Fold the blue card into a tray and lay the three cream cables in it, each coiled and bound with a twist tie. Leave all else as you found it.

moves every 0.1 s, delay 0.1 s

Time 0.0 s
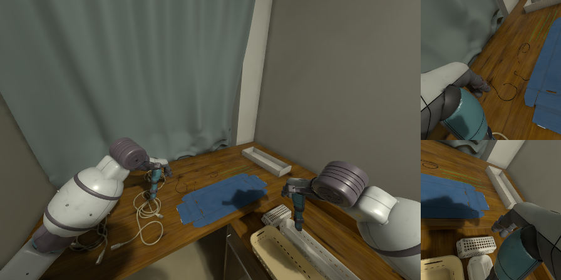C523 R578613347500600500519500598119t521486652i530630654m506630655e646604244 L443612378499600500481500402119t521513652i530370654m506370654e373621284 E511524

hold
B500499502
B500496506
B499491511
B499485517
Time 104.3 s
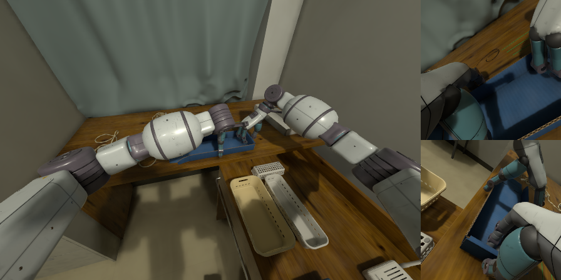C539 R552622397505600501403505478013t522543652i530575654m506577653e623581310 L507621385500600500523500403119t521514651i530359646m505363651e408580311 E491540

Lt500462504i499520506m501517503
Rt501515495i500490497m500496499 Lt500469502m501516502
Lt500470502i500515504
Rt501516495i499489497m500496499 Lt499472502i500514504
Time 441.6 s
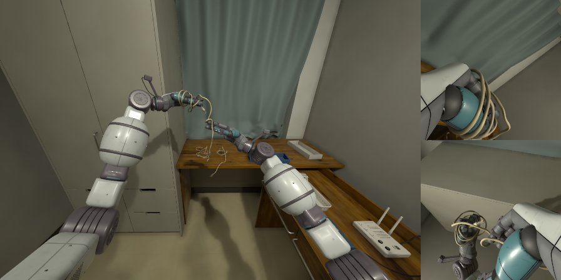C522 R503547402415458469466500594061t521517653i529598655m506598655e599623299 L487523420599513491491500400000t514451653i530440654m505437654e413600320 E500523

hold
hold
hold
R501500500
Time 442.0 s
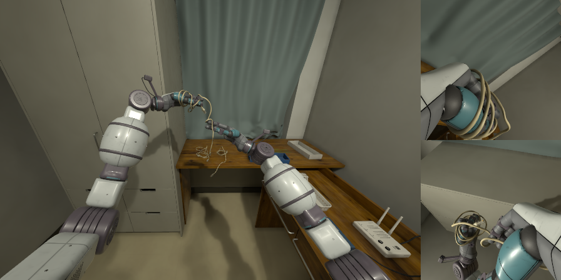C522 R503547402415458469466500594061t521517653i529598655m506598655e599623299 L487523420599513491491500400000t514451653i530440654m505437654e413600320 E500523

hold
hold
hold
hold
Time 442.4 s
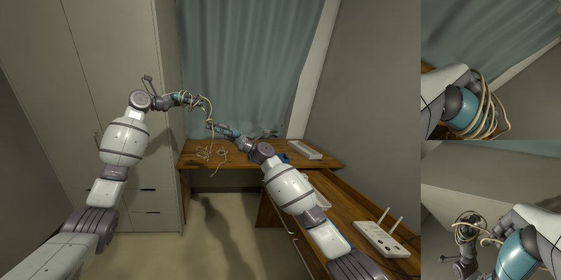C522 R504547402415458469466500594061t521517653i529598655m506598655e599623299 L487523420599513491491500400000t514451653i530440654m505437654e413600320 E500523

R496504501501500497500t500503500i500496500m500496500
R493508502502500493500t500507500i500492500m500493500
R492509502503500491500t500510500i501490500m500490500
R493509501504500491500t500511500i501489500m500489500
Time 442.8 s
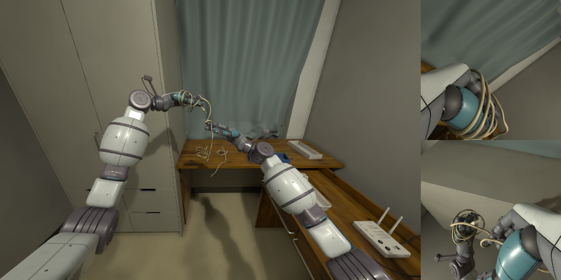C522 R502549402414460469466500594058t521519653i529596655m506596655e599621300 L487523420599513491491500400000t514451653i530440654m505437654e413600320 E500523

R492510501504500491500t500510500i500489500m500489500e508487505
R493509502503500491500t500510500i500494500m500494500
R493508502503500491500t500508500i500494500m500495500
R492511501503500491500t500504500m500496500
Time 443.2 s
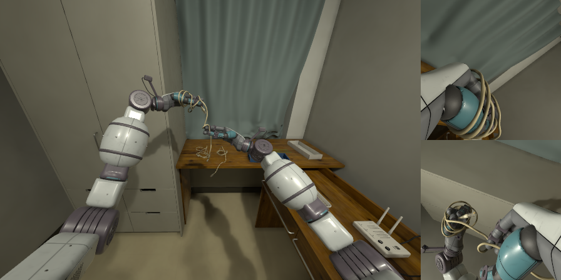C522 R499553403409473467466500594032t521531653i530583655m506583655e602616302 L487523420599513491491500400000t514451653i530440654m505437654e413600320 E500523

R492510501503500491500t500499500m500499500
R492509502503500491500t501505498i500494498m500497499
R492509502503500491500t500502500i500499500m500499500
R493508501503500492500
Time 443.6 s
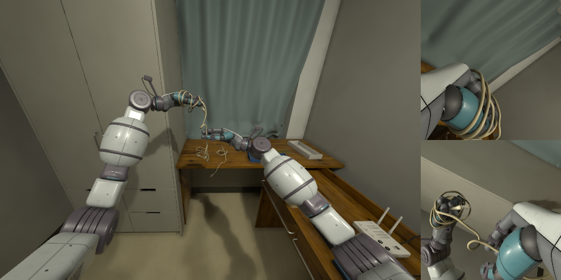C522 R495559404407488466466500594022t521536653i530578655m506579654e604612305 L487523420599513491491500400000t514451653i530440654m505437654e413600320 E500523

R496506500502500495500
R498502500501500498500i500501500
hold
Rt500502500i500497500m500498500
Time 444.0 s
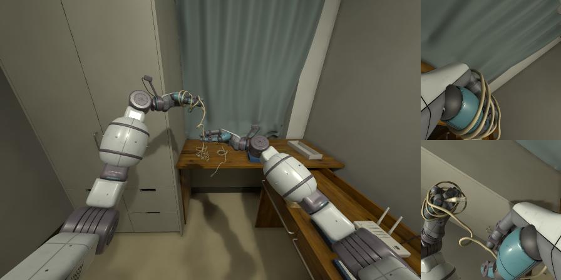C522 R493561404406496466465500594020t521538653i530578655m506578655e605610306 L487523420599513491491500400000t514451653i530440654m505437654e413600320 E500523

Rt500506500i500494500m500495500
Rm500495500
Rt500505500i500493500m500495500
Rt500505500i500494500m500495500
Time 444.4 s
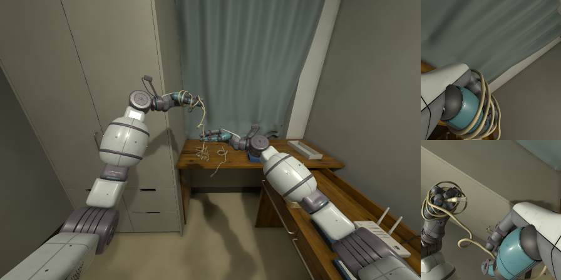C522 R493561404406496466466500594012t521542653i530573655m506574655e605609306 L487523420599513491491500400000t514451653i530440654m505437654e413600320 E500523

Rt500505500i500494500m500495500
Rt500505500i500493500m500494500
Rt500505500i500493499m500494500
Rt500506500i500493499m500494500
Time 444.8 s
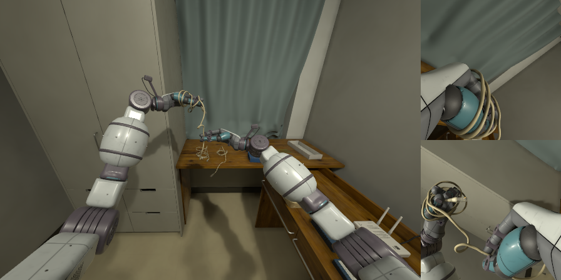C522 R493561404406496466466500594001t521547654i530567656m506569655e605609306 L487523420599513491491500400000t514451653i530440654m505437654e413600320 E500523

Rt500507499m500494499
Rt500509498i499493498m500498499
Rt501517494i499487495m500496497
Rt502524491i498482493m501494496
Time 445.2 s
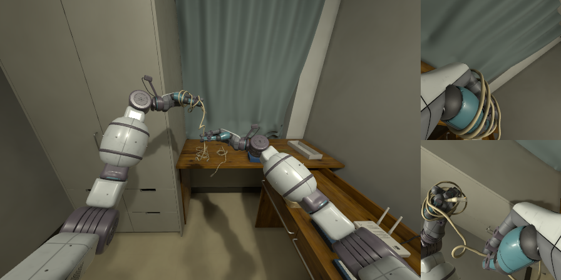C522 R493561404406496466466500594000t521547655i531565656m506564655e605609306 L487523420599513491491500400000t514451653i530440654m505437654e413600320 E500523

Rt502526490i499483493m501493496
hold
hold
Rt502527490
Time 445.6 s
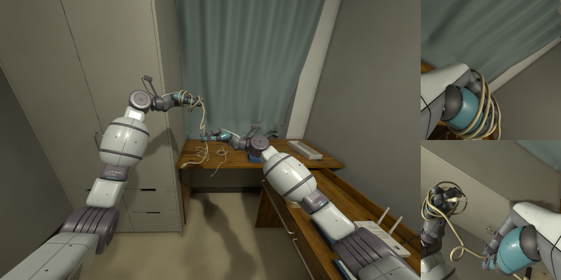C522 R493561404406496466466500594000t522547655i531562655m506561653e605609306 L487523420599513491491500400000t514451653i530440654m505437654e413600320 E500523

hold
hold
hold
hold
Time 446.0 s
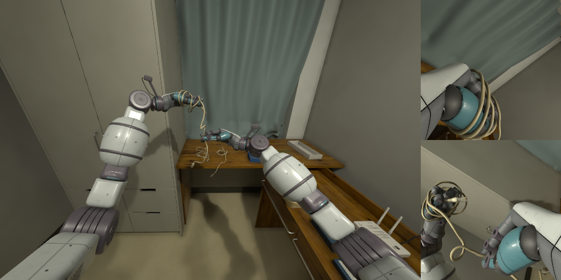C522 R493561404406496466466500594000t523548654i533563655m506561653e605609306 L487523420599513491491500400000t514451653i530440654m505437654e413600320 E500523

hold
hold
hold
hold
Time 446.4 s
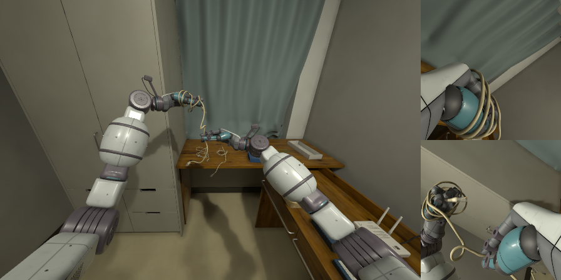C522 R493561404406496466466500594000t523548654i533563655m506561653e605609306 L487523420599513491491500400000t514451653i530440654m505437654e413600320 E500523

hold
hold
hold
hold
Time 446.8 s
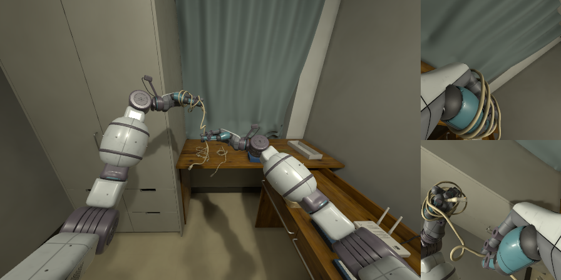C522 R493561404406496466466500594000t523548654i533563655m506560653e605609306 L487523420599513491491500400000t514451653i530440654m505437654e413600320 E500523

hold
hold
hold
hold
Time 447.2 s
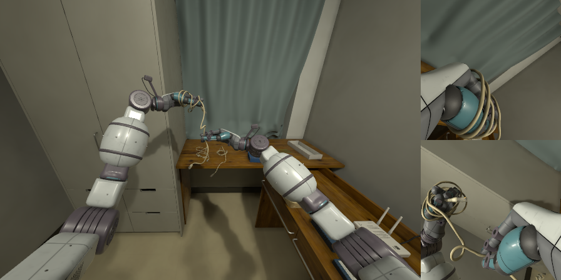C522 R493561404406496466466500594000t523548654i533563655m506560653e605609306 L487523420599513491491500400000t514451653i530440654m505437654e413600320 E500523

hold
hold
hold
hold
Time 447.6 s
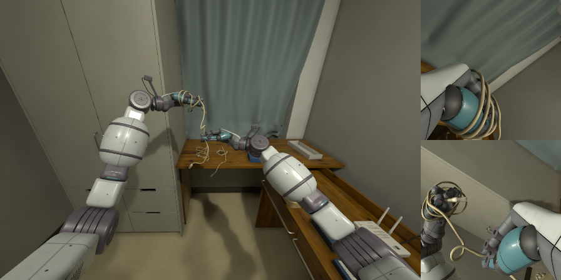C522 R493561404406496466466500594000t523548654i533563655m506560653e605609306 L487523420599513491491500400000t514451653i530440654m505437654e413600320 E500523

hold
R488492493503500491500 L492500504
R475484486507500482500 L483500507
R469477482509500477500 L478499508
R470481482508500477500e512444520 L479503508500499501500
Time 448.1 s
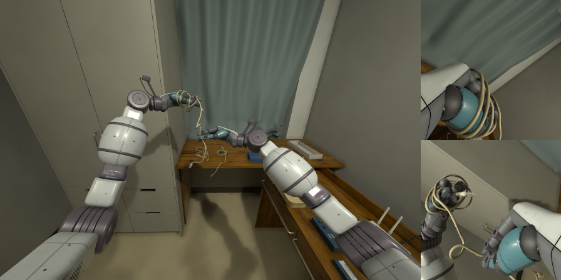C522 R488558401406509466465500594000t523548654i533563655m506560652e607602309 L483523421599513491491500400000t514451653i530440654m505437654e411599320 E500523

R475477483508501478500 L485508510500498502500
R482474483508501479500 L492513512501497503500
R488470482508501480500 L498520514501496504500
R491468483507501480500 L501526515501495506500
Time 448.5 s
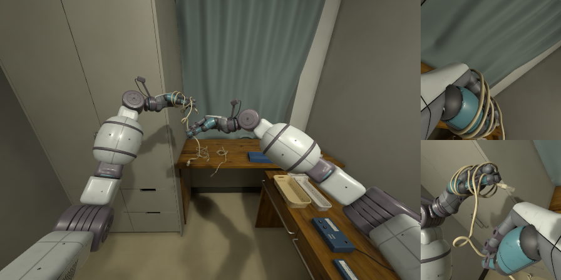C522 R478550394414541469466500594000t523548654i533563655m506560652e611579317 L477526425599515494494501400000t514451653i530440654m505438654e410598320 E500523

R491465486506502481500 L504529513502494507500m501504498
R489464490506502482500 L506529509502493508500t509482494i499509496m501505498
R487465497506504483500e483445512 L509531502502492510500t509479493i499511495m501506497
R485468503505506485500 L512529498503492511500t508481495i499509497m500505498
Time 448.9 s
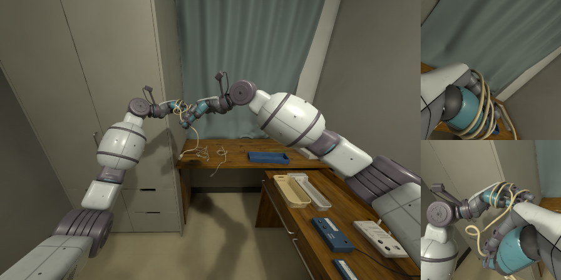C522 R475537389428565476469500595000t523548654i533563655m506560652e608558322 L478538431597525502501503400000t514451653i531440654m506438654e409601318 E500523

R482477505503505490500 L516520495503492508500t508483495i498508497
R479492506501501497500 L519509495502492503500m500505498
R480509506498497506500 L519493496501494496500
R485523506496495514500 L517479498501498489500
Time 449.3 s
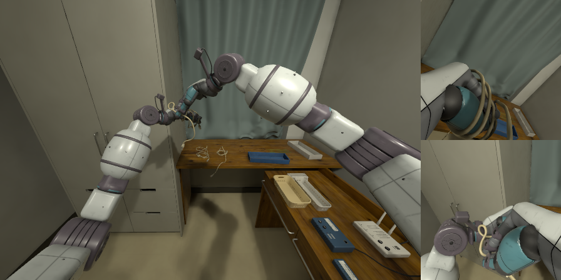C522 R469529391437576483475500597000t523549654i533563655m506560652e600543327 L483547430593535513511507401000t514451654i530440654m505438654e408607315 E500523

R492533506495495518500 L511471497500502485500
R498536507495496519500e507554493 L506468495499505484500
R501534509494497518500e506552491 L500466491498507485500
R502533512494498517500e502550491 L498468486498508486500
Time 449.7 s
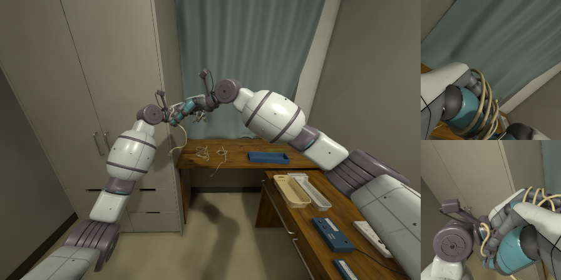C522 R462540393424559474468500595000t523549654i533563655m506560652e599561326 L489536428598517513513504401000t514451654i530440654m505438654e414609315 E500523

R503534517494499516500e498550491 L496472483498508488500
R504530519495500515500e495544491 L495474483499508489500t509480494i499509496m501505498
R503519514497500510500e496527494 L497482488t509482495
Re498511497 L499494495500502498500t509479493i499510495
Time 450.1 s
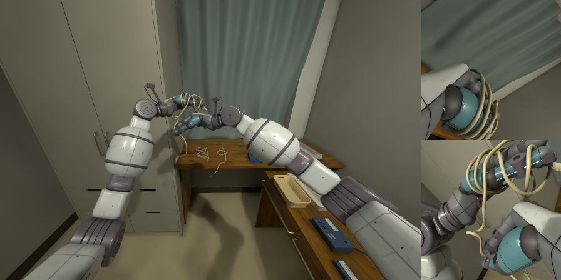C522 R463550398414541469466500594000t523549654i533563655m506560652e598580323 L488524422600501504504501400000t514451654i530440654m505438654e417608317 E500523

Lt508483495i500509497
hold
hold
Lt508483495m500505498
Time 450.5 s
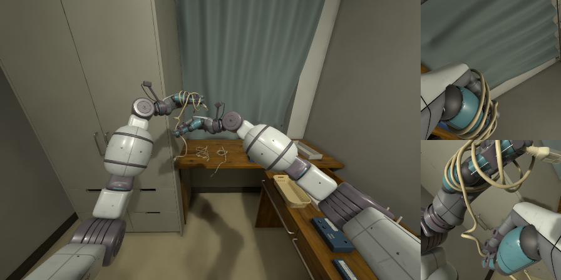C522 R464553401412535468466500594000t523549654i533563655m506560652e598583322 L487521420600497500500501400000t514451653i530439654m506437654e418608317 E500523

R500501501 L501501502
L502502502
hold
hold
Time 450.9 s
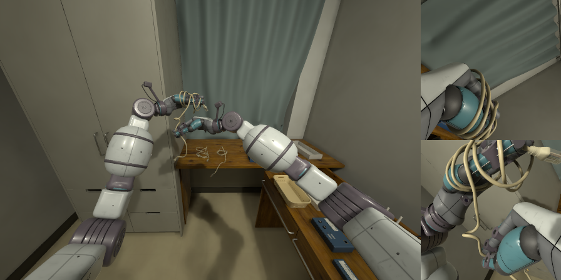C522 R464554401412535468466500594000t523549654i533563655m506560652e598583322 L488521421600497500500501400000t514451654i530439654m505437654e418608317 E500523

hold
hold
R500501500t501523491i496485494m500498499
Rt500512495i496494497m500504500
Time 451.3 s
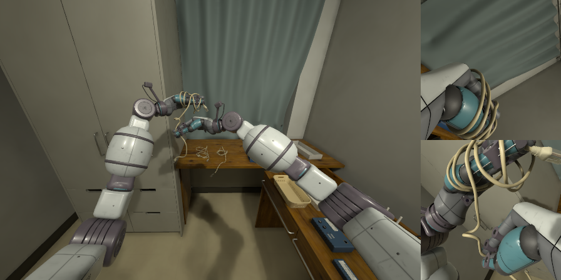C522 R464554401412535468466500594000t523549654i533563655m506560652e598583322 L488521421600497500500501400000t514451654i530439654m505437654e418608317 E500523

Rt499498498i497509500m500513501
Rt499491499i498516501m500517502
Rt500490500i499518501m500514502
Ri499511499m500507501
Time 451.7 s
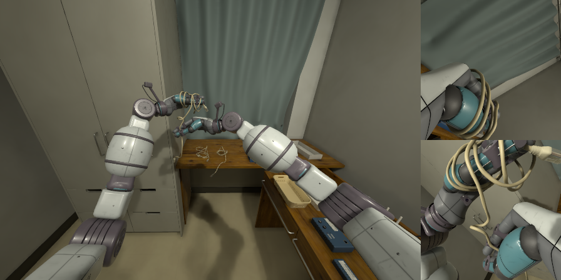C522 R464554401412535468466500594008t521544653i530572655m506574654e598583322 L488521421600497500500501400000t514451654i530439654m505437654e418608317 E500523

Rt500497500i499502499
hold
hold
hold
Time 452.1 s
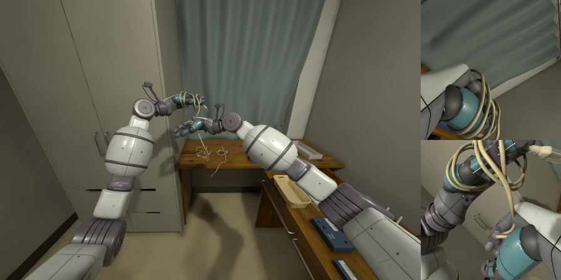C522 R464554401412535468466500594019t521539653i529578655m506578654e598583322 L488521421600497500500501400000t514451654i530439654m505437654e418608317 E500523

hold
hold
R500502501499500501500 L500498499500501500500
R501509502498500504500 L499492498500502500500
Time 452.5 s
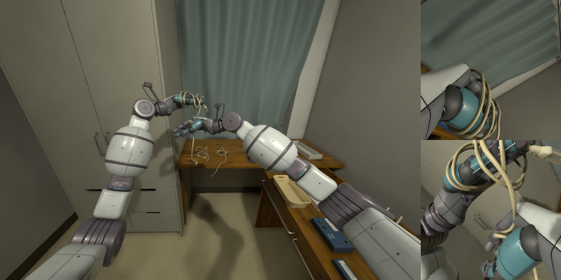C522 R464554401412535468466500594018t521539653i529578655m506578654e598583322 L488521421600497500500501400000t514451654i530439654m505437654e418608317 E500523

R501515503497500507500 L499487497500503501500
R501517503497500509500 L499485497500503501500
R501514503498500508500 L499487497500503501500
hold
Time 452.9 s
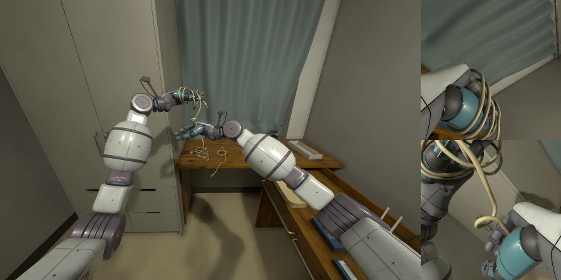C522 R464558402409526467466500594018t521539653i529578655m506578654e597591320 L488517419600498497497501400000t514451654i530439654m505437654e417605319 E500523

R500502500 L499497499
hold
Rt500503500i501497500m500498500
Rt500505500i501495500m500495500
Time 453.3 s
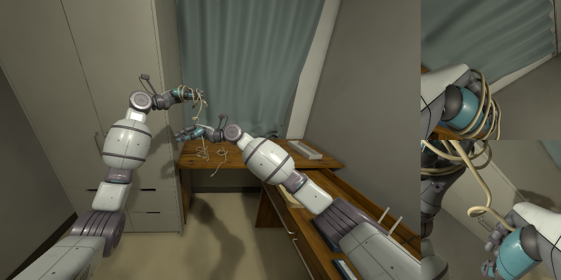C522 R464560402408523467466500594018t521539653i529578655m506578654e596594319 L487515419600498495495501400000t514451654i530439654m505437654e417603320 E500523

Ri500495500
Rt500504500i500494500m500495500
Rt500504500i500494500m500495500
Ri500494500m500495500
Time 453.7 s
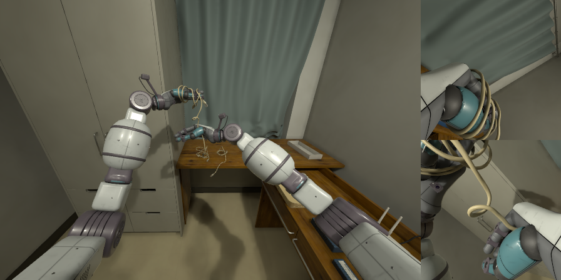C522 R464561402408523467466500594007t522544653i530571655m506572654e596594319 L487515419600498495495501400000t514451654i530439654m505437654e417603320 E500523

Rt500504500i500494500m500495500
Rt500504500i500494500m500495500
Rt500504500i500494499m500495500
Rt500504500i500495499m500495500
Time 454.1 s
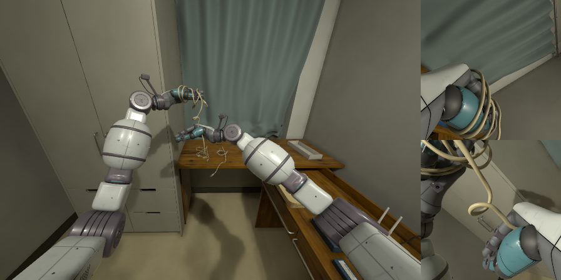C522 R464560402408523467466500594000t522548653i530565655m506567655e596594319 L487515419600498495495501400000t514451654i530439654m505437654e417603320 E500523

Rt500505500m500495500
Rt500506500
Rt500505499m499500500
Rt501510496i499492497m500498498
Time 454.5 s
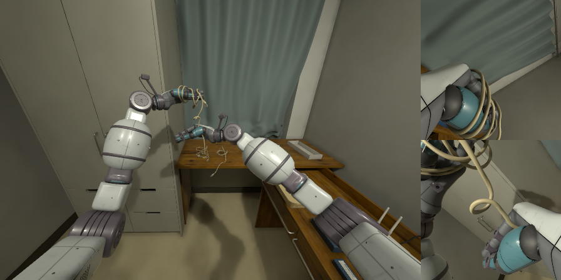C522 R464561402408523467466500594000t521549655i530564655m506561655e596594319 L487515419600498495495501400000t514451654i530439654m505437654e417603320 E500523

Rt502517493i499487495m500495497
Rt503524491i498482493m501492496
hold
Ri499483493
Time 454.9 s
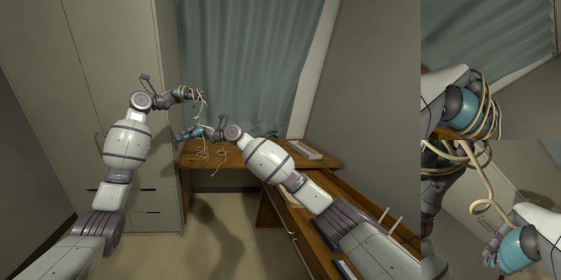C522 R464561402408523467466500594000t520551653i528563655m506559653e596594319 L487515419600498495495501400000t514451654i530439654m505437654e417603320 E500523

Rt504523491
hold
hold
R500499499
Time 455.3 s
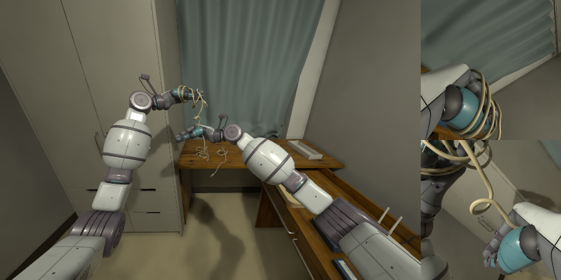C522 R464561402408523467466500594000t520552653i528563655m506559654e596594319 L487515419600498495495501400000t514451654i530439654m505437654e417603320 E500523

L500499500
R500499500
hold
hold
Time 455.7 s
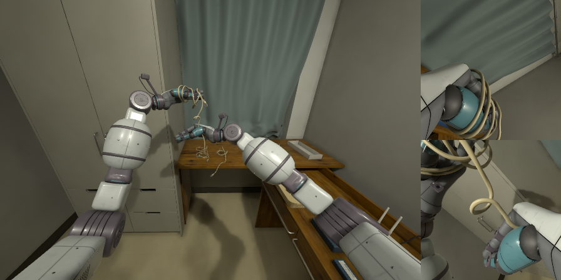C522 R464560402408523467466500594000t520552653i528563655m506559654e596594319 L487515419600498495495501400000t514451654i530439654m505437654e417603320 E500523

hold
hold
hold
hold
hold
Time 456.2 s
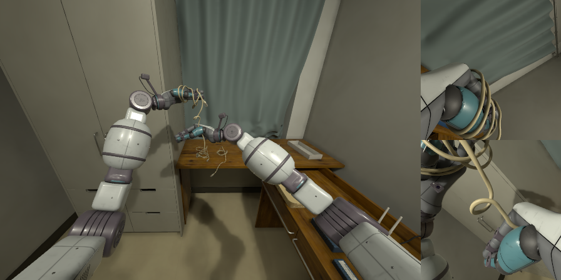C522 R464560402408523467466500594000t520552653i528563655m506559654e596594319 L487515419600498495495501400000t514451654i530439654m505437654e417603320 E500523

hold
hold
hold
hold
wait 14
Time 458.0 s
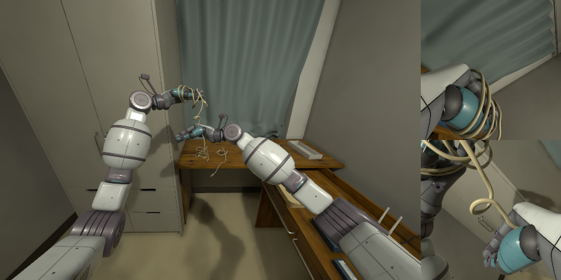C522 R464560402408523467466500594000t520552653i528563655m506559654e596594319 L487515419600498495495501400000t514451654i530439654m505437654e417603320 E500523

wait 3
R504503491500508496500 L504500491499501497500
R508507481501515492500 L508499483499501493500
R511507474503518491500e546471488 L511499477499501492500
R511507474503518491500e534478489 L512497476500502492500
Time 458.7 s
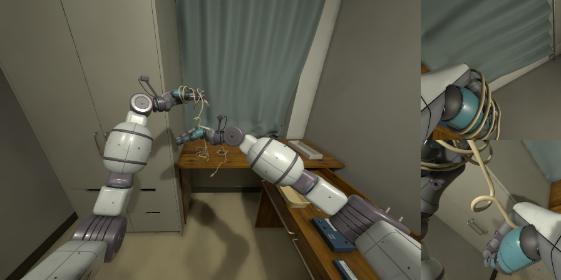C522 R466563398407530480479501598000t520552653i528563655m506559654e605590316 L489515415600492495495500400000t514451654i530439654m505437654e419606318 E500523

R509508476502518490500e520493491 L510498478500502492500
R507509480502519490500e508507493 L509499480499502492500t508481494i499510496m501506497e505518490
R507512489500519492500e499511497 L507499478499501492500t509477492i499513495m501507497e491515488
R508515505495518494500 L504493472500501493500t509474490i498515493m501508496e485511488
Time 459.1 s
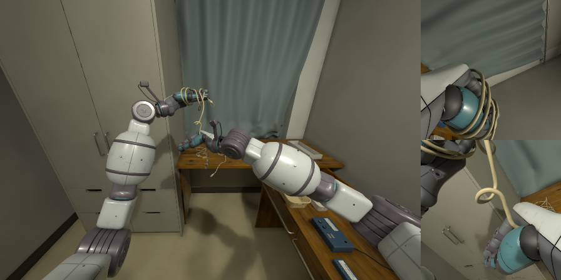C522 R470566389409542506506498600000t520552653i528563655m506559654e614586312 L494513405598481493492499400000t514451654i530440654m506437654e422615314 E500523

R508516522489516496500 L501491467500501496500t509471489i498516493m501509496
R506514538483513500500 L498493466t510468487i498518492m501509495
R504506548478513503500 L497498468t511467487m501510495
R503496550473515504500e467479525 L498505470500501500500i501519491
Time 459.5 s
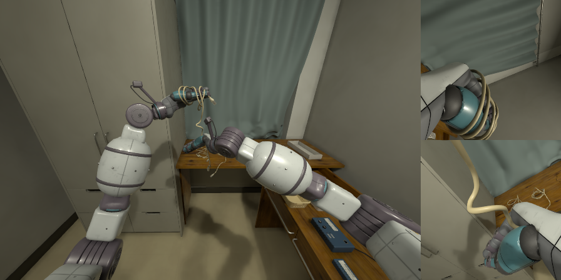C522 R473572401413546517527516595000t520552653i528563655m506559654e609588315 L494510392597476493492500400000t515451654i529440654m506436655e416619310 E500523

R502484547470516505500e463469527 L499510471
R501476543470516505500e459464527 L501515472
R499469538471516505500e455460526 L503519473
R499462535471516504500 L504525475
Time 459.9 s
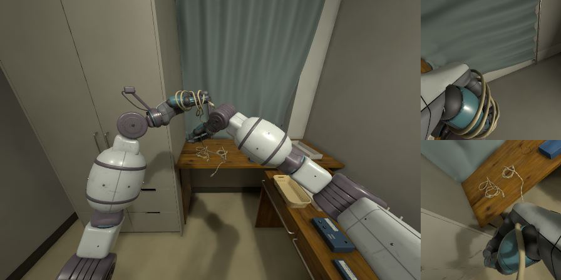C522 R474565420413546517543555572000t520552653i528563655m506559654e594577325 L494515379597476492492500400000t514450653i530440654m506437655e414626303 E500523

R497455531474514504500 L507530479
R495451524478511503500e454446516 L509532483
R496450517482508502500e462442511 L509532487
R496444510486505502500e466442506 L510534491
